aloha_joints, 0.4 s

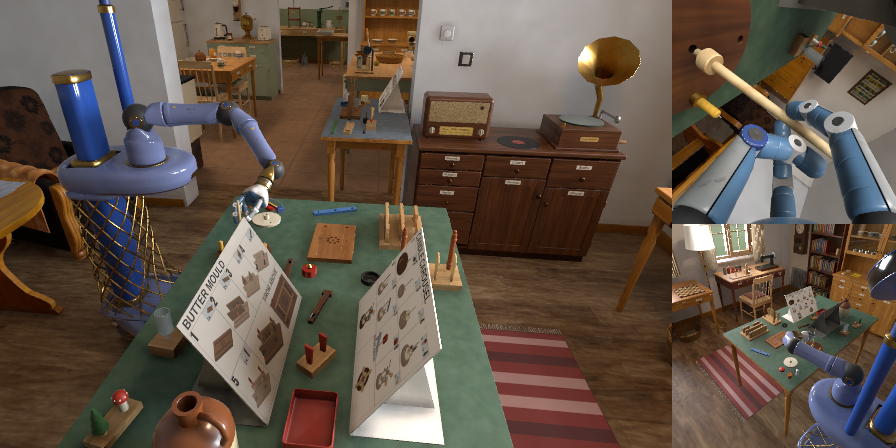R joints -16 84 -58 72 -12 51 108, 543 -364 139, -25 -90 -36, -8 -35 93, 18, tips 0 28 101, 11 4 147, -11 4 147. Torso joints 575. Base. Camera 943 -1521 801, -7 87 -49, 100 9 1
[-0.274, 1.462, -1.009, 1.256, -0.212, 0.884, 1.893, 0.12, 0.000, 0.028, 0.101, 0.011, 0.004, 0.147, -0.011, 0.004, 0.147, 0.575, 0.000, 0.000, 0.000]

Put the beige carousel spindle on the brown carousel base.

[-0.270, 1.482, -1.004, 1.243, -0.206, 0.885, 1.905, 0.02, 0.000, 0.028, 0.101, 0.002, 0.003, 0.144, -0.002, 0.002, 0.143, 0.575, 0.000, 0.000, 0.000]
